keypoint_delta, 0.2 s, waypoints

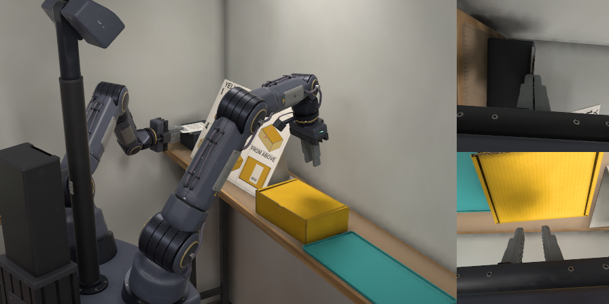R 229 743 1758, 17 98 11, -55 0 84, 25. L -181 860 2319, 70 6 71, 6 -100 3, 0. Base. Camera 939, 0 38 93, 100 1 0

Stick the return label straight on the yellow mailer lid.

R500500500 L481486489500500500500500500
